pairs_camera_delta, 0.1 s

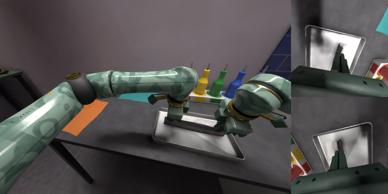R 291 124 389, 8 63 77, -24 76 -60, 2. L 115 92 429, 6 65 75, 24 -74 62, 3. Base. Camera 1235, 0 -82 -57

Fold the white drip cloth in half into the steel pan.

R: position x=-2 y=+15 z=-3 rotation rx=+2.4 ry=+0.3 rz=-0.3 grip=-1 | L: position x=-3 y=+14 z=-3 rotation rx=+1.9 ry=+0.2 rz=-0.3 grip=+3 | base forward=+0 left=+0 turn_left=+0.0
